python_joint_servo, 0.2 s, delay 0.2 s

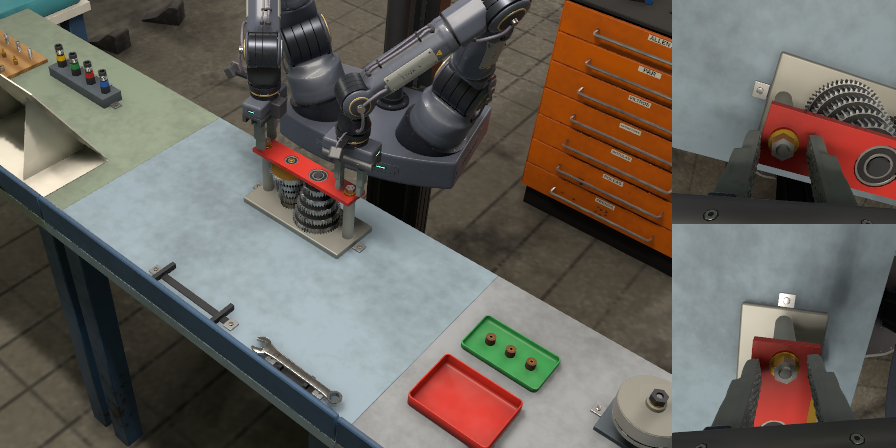R joints -42 14 -27 126 -18 48 120, 325 -152 159, -1 0 -100, -100 2 1, 36. L joints -9 28 20 112 -33 56 -132, 383 81 160, 0 0 -100, -2 -100 0, 36. Torso joints 576. Base. Camera 1572 600 1246, -67 -31 -68, -44 90 3
right.servo_j([-0.733, 0.251, -0.465, 2.207, -0.306, 0.838, 2.086])
right.gripper.move(0.036)
left.servo_j([-0.162, 0.484, 0.349, 1.959, -0.569, 0.983, -2.296])
left.gripper.move(0.036)
torso.move(0.576)
base.move(0.000, 0.000, 0.000)

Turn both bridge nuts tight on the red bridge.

right.servo_j([-0.758, 0.191, -0.460, 2.176, -0.313, 0.933, 2.097])
right.gripper.move(0.060)
left.servo_j([-0.159, 0.441, 0.371, 1.932, -0.534, 1.047, -2.325])
left.gripper.move(0.060)
